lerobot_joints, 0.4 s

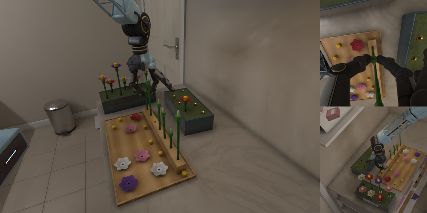R joints -27 33 18 98 -15 50 52, 588 440 143, 4 0 -100, 100 0 4, 10, tips 0 -18 175, 30 116 164, 0 15 178, -30 116 164. Torso joints 439. Camera 543 -266 479, 13 85 -51, 98 -18 -5
{"j1.pos": -26.6, "j2.pos": 32.6, "j3.pos": 18.4, "j4.pos": 98.5, "j5.pos": -14.7, "j6.pos": 49.5, "j7.pos": 51.8, "grip.pos": 6, "thumb_x.pos": 0.0, "thumb_y.pos": -17.7, "thumb_z.pos": 175.4, "index_x.pos": 30.3, "index_y.pos": 116.3, "index_z.pos": 163.7, "middle_x.pos": 0.0, "middle_y.pos": 15.4, "middle_z.pos": 177.7, "ring_x.pos": -30.3, "ring_y.pos": 116.1, "ring_z.pos": 163.8, "t1.pos": 439.0}

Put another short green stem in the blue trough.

{"j1.pos": -24.7, "j2.pos": 32.0, "j3.pos": 20.5, "j4.pos": 92.4, "j5.pos": -13.9, "j6.pos": 56.4, "j7.pos": 44.0, "grip.pos": 0, "thumb_x.pos": 0.0, "thumb_y.pos": -3.9, "thumb_z.pos": 169.5, "index_x.pos": 30.3, "index_y.pos": 103.3, "index_z.pos": 172.4, "middle_x.pos": 0.0, "middle_y.pos": -6.5, "middle_z.pos": 167.8, "ring_x.pos": -30.3, "ring_y.pos": 102.8, "ring_z.pos": 172.3, "t1.pos": 438.9}
